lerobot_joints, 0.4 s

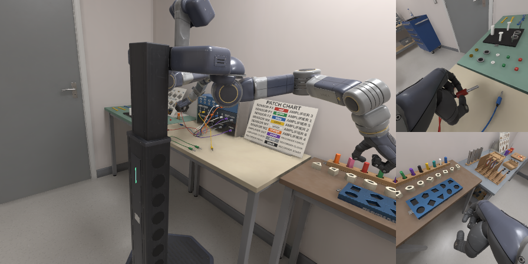R joints 40 100 92 89 -65 -93 -53, 244 -638 248, 30 32 -90, 42 -89 -18, 10, tips 17 29 106, 18 65 108, 6 43 74, -10 40 66, -21 39 59. L joints -2 98 123 65 19 55 -56, 466 550 137, 19 31 -93, 83 -55 -1, 1, tips 18 -36 105, 18 -59 108, 7 -45 63, -10 -43 55, -22 -42 51. Torso joints 610. Base. Camera -504 -718 496, 64 70 -30, 75 -66 6
{"right_j1.pos": 39.8, "right_j2.pos": 99.7, "right_j3.pos": 91.9, "right_j4.pos": 89.0, "right_j5.pos": -65.4, "right_j6.pos": -93.4, "right_j7.pos": -53.0, "right_grip.pos": 11, "right_thumb_x.pos": 17.1, "right_thumb_y.pos": 28.8, "right_thumb_z.pos": 106.1, "right_index_x.pos": 17.7, "right_index_y.pos": 65.4, "right_index_z.pos": 107.8, "right_middle_x.pos": 6.5, "right_middle_y.pos": 43.1, "right_middle_z.pos": 74.4, "right_ring_x.pos": -9.6, "right_ring_y.pos": 40.4, "right_ring_z.pos": 65.8, "right_little_x.pos": -21.0, "right_little_y.pos": 39.4, "right_little_z.pos": 59.4, "left_j1.pos": -2.4, "left_j2.pos": 97.5, "left_j3.pos": 122.7, "left_j4.pos": 65.4, "left_j5.pos": 19.2, "left_j6.pos": 54.9, "left_j7.pos": -56.2, "left_grip.pos": 1, "left_thumb_x.pos": 17.7, "left_thumb_y.pos": -36.2, "left_thumb_z.pos": 105.2, "left_index_x.pos": 18.3, "left_index_y.pos": -59.1, "left_index_z.pos": 107.9, "left_middle_x.pos": 6.8, "left_middle_y.pos": -44.8, "left_middle_z.pos": 62.7, "left_ring_x.pos": -10.1, "left_ring_y.pos": -42.9, "left_ring_z.pos": 55.5, "left_little_x.pos": -21.8, "left_little_y.pos": -41.7, "left_little_z.pos": 50.8, "t1.pos": 610.0, "forward.pos": 0.0, "left.pos": 0.0, "turn_left.pos": 0.0}

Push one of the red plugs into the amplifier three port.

{"right_j1.pos": 39.8, "right_j2.pos": 99.7, "right_j3.pos": 91.9, "right_j4.pos": 88.9, "right_j5.pos": -65.4, "right_j6.pos": -93.4, "right_j7.pos": -53.0, "right_grip.pos": 11, "right_thumb_x.pos": 17.2, "right_thumb_y.pos": 28.8, "right_thumb_z.pos": 106.1, "right_index_x.pos": 17.9, "right_index_y.pos": 65.4, "right_index_z.pos": 108.0, "right_middle_x.pos": 6.5, "right_middle_y.pos": 43.1, "right_middle_z.pos": 74.5, "right_ring_x.pos": -9.6, "right_ring_y.pos": 40.5, "right_ring_z.pos": 65.2, "right_little_x.pos": -21.6, "right_little_y.pos": 39.4, "right_little_z.pos": 59.5, "left_j1.pos": -8.0, "left_j2.pos": 102.6, "left_j3.pos": 123.2, "left_j4.pos": 72.7, "left_j5.pos": 16.6, "left_j6.pos": 43.3, "left_j7.pos": -66.5, "left_grip.pos": 0, "left_thumb_x.pos": 18.3, "left_thumb_y.pos": -45.1, "left_thumb_z.pos": 100.7, "left_index_x.pos": 20.3, "left_index_y.pos": -49.0, "left_index_z.pos": 102.2, "left_middle_x.pos": 6.8, "left_middle_y.pos": -45.5, "left_middle_z.pos": 62.0, "left_ring_x.pos": -9.8, "left_ring_y.pos": -42.7, "left_ring_z.pos": 54.6, "left_little_x.pos": -21.3, "left_little_y.pos": -41.6, "left_little_z.pos": 51.0, "t1.pos": 610.0, "forward.pos": 0.1, "left.pos": 0.0, "turn_left.pos": 0.0}
